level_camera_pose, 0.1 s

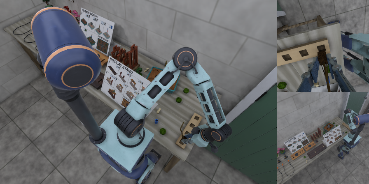R 274 924 299, -27 94 20, -61 0 -79, 25. Base. Camera 1026, -1 82 57, 100 1 0
R569731325473594520439500421025 B500500500

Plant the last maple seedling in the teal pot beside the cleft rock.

R566718327473594520439500421001
